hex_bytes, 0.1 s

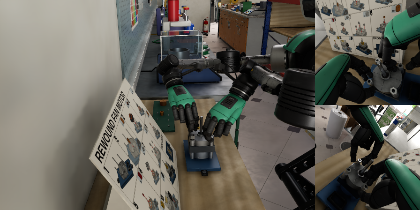R 95 410 791, 14 98 -14, 23 -17 -96, 18, tips 15 30 124, 24 63 126, 6 63 125, -10 40 66, -21 39 60. L 155 411 730, -15 98 15, 72 1 70, 18, tips 15 -30 125, 23 -63 125, 7 -64 125, -10 -40 66, -21 -39 60. Base. Camera 1363, -1 39 92, 100 3 0

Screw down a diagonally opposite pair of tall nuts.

800800800800800800D1D80080C8008007EE7FC8017E9801800800800800800800800800800800800800D187FD7E78027FA81B7FC801819805800800800800800800800800800
